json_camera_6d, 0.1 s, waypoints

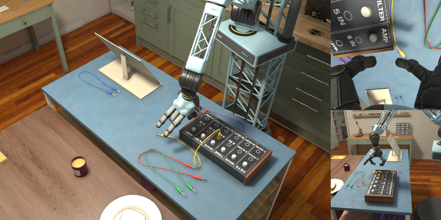R 89 51 1662, -7 64 77, -83 39 -40, 42, tips 0 -33 158, 30 125 157, 0 32 160, -30 125 157. Base. Camera 1325, 0 -71 -70
{"arm": {"position": [0.089, 0.051, 1.662], "rotation": [0.551, 0.664, -0.505, -0.831, 0.388, -0.398], "gripper": 0.042, "thumb": [0.000, -0.033, 0.158], "index": [0.030, 0.125, 0.157], "middle": [0.000, 0.032, 0.160], "ring": [-0.030, 0.125, 0.157]}, "base": [0.000, 0.000, 0.000]}

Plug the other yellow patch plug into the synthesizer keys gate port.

{"arm": {"position": [0.049, 0.066, 1.676], "rotation": [0.719, 0.641, -0.267, -0.661, 0.514, -0.547], "gripper": 0.042, "thumb": [0.000, -0.033, 0.158], "index": [0.030, 0.125, 0.157], "middle": [0.000, 0.032, 0.160], "ring": [-0.030, 0.125, 0.157]}, "base": [0.000, 0.000, 0.000]}
